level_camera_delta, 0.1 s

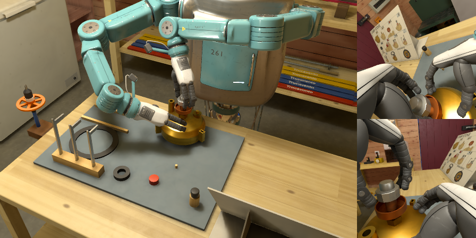R -4 707 851, 56 66 49, 71 -9 -70, 65, tips 19 7 125, 21 86 125, 6 88 124. L 21 641 879, 0 100 0, -43 0 90, 47, tips 15 -16 125, 21 -78 126, 4 -78 125. Base. Camera 792, 1 64 77, 100 -1 0

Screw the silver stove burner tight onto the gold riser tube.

R500504501500500501499t497501500i500500500m498498500 L500501500500500500501t500500500i500499500m500500500 B500500500
